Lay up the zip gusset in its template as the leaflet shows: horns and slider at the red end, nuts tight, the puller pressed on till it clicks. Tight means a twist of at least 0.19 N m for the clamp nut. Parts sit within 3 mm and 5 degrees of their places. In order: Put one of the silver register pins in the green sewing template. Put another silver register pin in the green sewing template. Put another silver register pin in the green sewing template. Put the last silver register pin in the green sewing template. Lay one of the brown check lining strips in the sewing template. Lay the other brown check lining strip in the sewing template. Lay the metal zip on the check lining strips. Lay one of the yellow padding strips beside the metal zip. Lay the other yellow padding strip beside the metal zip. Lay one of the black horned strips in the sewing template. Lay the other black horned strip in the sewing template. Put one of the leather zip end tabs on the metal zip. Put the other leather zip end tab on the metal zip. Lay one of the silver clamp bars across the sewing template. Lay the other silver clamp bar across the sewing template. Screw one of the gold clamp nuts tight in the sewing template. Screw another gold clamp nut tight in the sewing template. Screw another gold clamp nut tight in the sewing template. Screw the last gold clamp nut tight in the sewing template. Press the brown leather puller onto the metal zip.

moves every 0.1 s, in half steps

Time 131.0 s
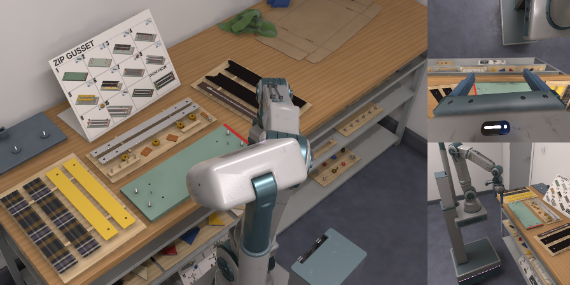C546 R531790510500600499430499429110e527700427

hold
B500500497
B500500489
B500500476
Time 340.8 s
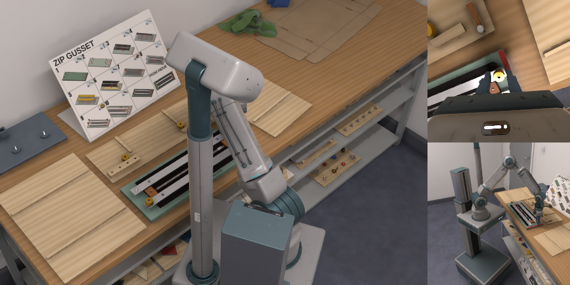C546 R508842586500600500593500538034e493725520

hold
hold
R500500500500452498500
R500500500500406498500
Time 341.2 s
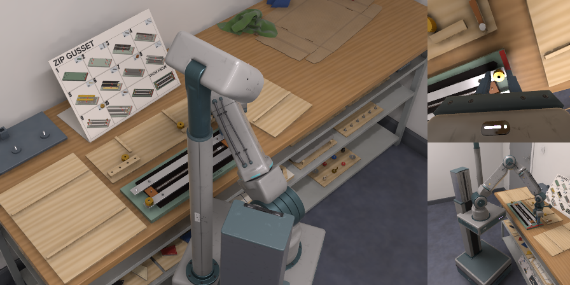C546 R508842586500600500586500551034e495725521

R501498502500390500500
R502498500500388500500
R500498500500388500500
R500498500500388500500
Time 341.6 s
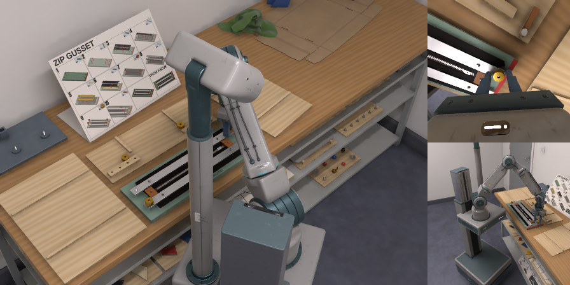C546 R508842586500600500519500598034e504722522

R500500500500388500500
R500500500500388500500
R500500500500388500500
R502498500500388500500
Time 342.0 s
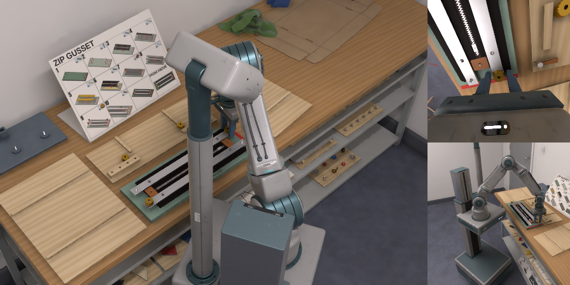C546 R508842586500600500438500579034e512720524

R502498500500388498500
R500500500500388498500
R500500500499388498500
R500500500498390500500
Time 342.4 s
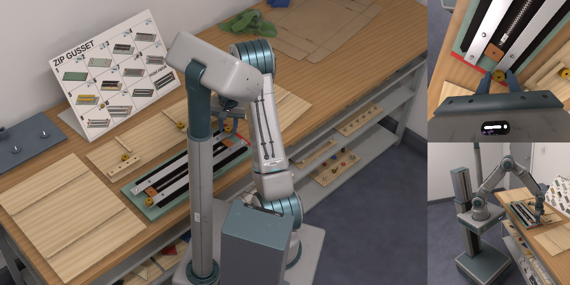C546 R508842586500600500401500516034e520719526

R500500500498390500500
R502500500500388498500
R500500500500388498500
R500500500498388500500
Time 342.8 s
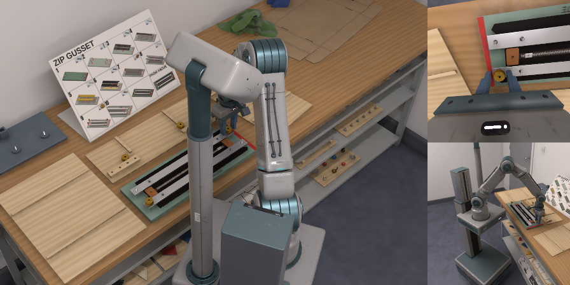C546 R508842586500600500423500436034e528719528

R502500500498388500500
R502500500500388500500
R500500498500388498500
R500500500500388498500
